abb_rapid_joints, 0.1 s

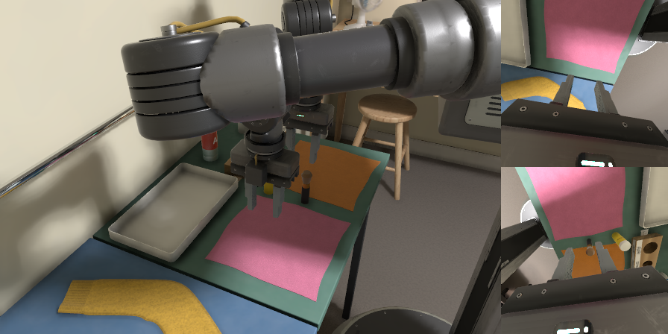R joints 92 -5 -110 110 -70 -5 120, 371 7 178, 0 0 -100, 99 -11 0, 40. L joints 85 31 -104 127 -79 -13 89, 393 201 177, 0 0 -100, -99 11 0, 40. Torso joints 810. Base. Camera 198 786 685, 29 -77 -56, -94 -34 -1
T_ROB_R: MoveAbsJ [91.6,-4.9,-110.4,110.1,-70.2,-5.3,119.9], vmax, fine, tool0;
T_ROB_R: g_MoveTo 40.2;
T_ROB_L: MoveAbsJ [85.3,30.9,-103.6,126.7,-79.5,-12.9,89.0], vmax, fine, tool0;
T_ROB_L: g_MoveTo 39.9;
Set_torso [810.0];
Set_base [0.0,0.0,0.0];

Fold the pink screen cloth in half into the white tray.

T_ROB_R: MoveAbsJ [91.8,-4.9,-110.0,110.3,-70.5,-5.0,120.0], vmax, fine, tool0;
T_ROB_L: MoveAbsJ [85.5,30.9,-103.3,127.2,-79.8,-12.6,89.5], vmax, fine, tool0;
Set_torso [783.0];
Set_base [-0.1,0.0,0.0];
